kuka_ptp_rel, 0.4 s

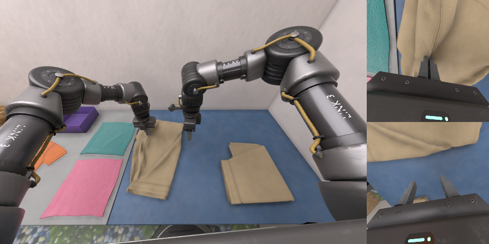R joints 108 7 -112 98 -68 15 100, 507 -64 162, 0 0 -100, 99 -17 0, 60. L joints 98 11 -126 73 -59 16 -32, 609 170 54, 0 0 -100, -11 -99 0, 3. Torso joints 728. Base. Camera 131 -6 626, 70 -5 -72, -7 -100 0

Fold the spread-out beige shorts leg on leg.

R: PTP_REL {A1 0.01, A2 -0.05, A3 0.01, A4 0.00, A5 -0.02, A6 0.00, A7 0.05}
L: PTP_REL {A1 1.73, A2 2.95, A3 1.34, A4 1.76, A5 0.19, A6 1.72, A7 -1.18}
L: GRIP(4.9)
